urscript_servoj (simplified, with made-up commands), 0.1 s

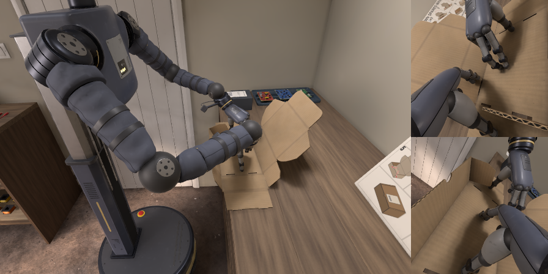R joints 40 25 -57 79 77 -62 -57, 499 -39 875, 2 4 -100, -1 100 4, 96, tips 15 -13 123, 23 105 125, 6 106 125, -10 40 66, -21 39 60. L joints 27 37 -53 101 32 -43 2, 523 105 888, 24 1 -97, -65 75 -15, 96, tips 15 12 123, 24 -106 124, 7 -106 126, -10 -40 66, -21 -39 60. Torso joints 820. Base. Camera 398 -736 1439, -3 83 -55, 100 0 -5
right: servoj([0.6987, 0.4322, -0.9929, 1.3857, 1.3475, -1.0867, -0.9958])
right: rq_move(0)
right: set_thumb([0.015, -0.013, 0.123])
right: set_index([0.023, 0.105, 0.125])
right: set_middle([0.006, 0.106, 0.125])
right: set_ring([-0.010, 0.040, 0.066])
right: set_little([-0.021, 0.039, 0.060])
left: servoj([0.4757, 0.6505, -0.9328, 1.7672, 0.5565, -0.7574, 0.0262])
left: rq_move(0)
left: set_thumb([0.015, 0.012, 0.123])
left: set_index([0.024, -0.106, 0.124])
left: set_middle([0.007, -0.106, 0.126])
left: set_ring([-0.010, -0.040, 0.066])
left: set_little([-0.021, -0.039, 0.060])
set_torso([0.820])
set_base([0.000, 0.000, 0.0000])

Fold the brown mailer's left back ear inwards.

right: servoj([0.6938, 0.4180, -1.0057, 1.3452, 1.3380, -1.0835, -1.0135])
right: rq_move(19)
right: set_thumb([0.013, -0.001, 0.126])
right: set_index([0.024, 0.105, 0.125])
right: set_middle([0.006, 0.096, 0.127])
left: servoj([0.4841, 0.6711, -0.9402, 1.7721, 0.5906, -0.7442, 0.0021])
left: set_index([0.024, -0.105, 0.124])
left: set_middle([0.007, -0.108, 0.125])
left: set_ring([-0.010, -0.041, 0.066])
set_torso([0.819])
set_base([0.000, 0.000, 0.0002])
